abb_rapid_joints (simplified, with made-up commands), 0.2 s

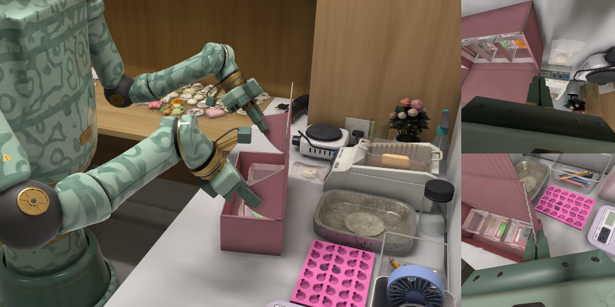R joints 46 34 -65 108 44 -73 62, 517 -88 152, 60 29 -75, 45 -90 1, 1. L joints 11 14 1 111 55 -91 9, 512 245 155, 62 -27 -74, 41 91 1, 1. Torso joints 372. Camera 585 -892 684, -12 87 -47, 99 14 0
T_ROB_R: MoveAbsJ [46.1,34.1,-65.3,107.5,44.3,-73.1,62.2], v10, fine, tool0;
T_ROB_R: g_MoveTo 1.3;
T_ROB_L: MoveAbsJ [11.4,13.8,0.7,111.4,55.3,-91.2,9.3], v10, fine, tool0;
T_ROB_L: g_MoveTo 1.2;
Set_torso [372.2];

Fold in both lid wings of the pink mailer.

T_ROB_R: MoveAbsJ [43.7,28.9,-64.0,107.6,40.1,-83.5,74.2], v150, fine, tool0;
T_ROB_R: g_MoveTo 0.0;
T_ROB_L: MoveAbsJ [9.7,8.9,-0.7,114.4,44.8,-91.2,17.3], v100, fine, tool0;
T_ROB_L: g_MoveTo 0.0;
